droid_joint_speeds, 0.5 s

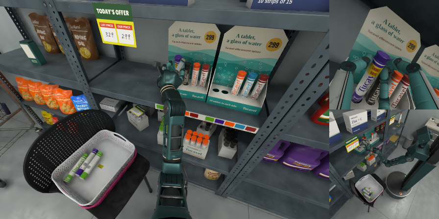R joints -6 35 108 27 -44 65, 720 42 572, 92 -28 26, -29 -96 -1, 25, tips 0 -34 158, 14 8 153, -10 6 152. Torso joints 310. Base. Head 9 43. Camera 112 13 851, 73 12 -68, 16 -99 0

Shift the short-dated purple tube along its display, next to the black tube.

[0.00, -0.03, -0.02, 0.02, 0.05, -0.04, 0.93, 0.000, 0.000, 0.000, 0.000, 0.000, 0.000, 0.000, 0.000, 0.000, 0.000, 0.000, 0.000, 0.000, 0.00, 0.00]
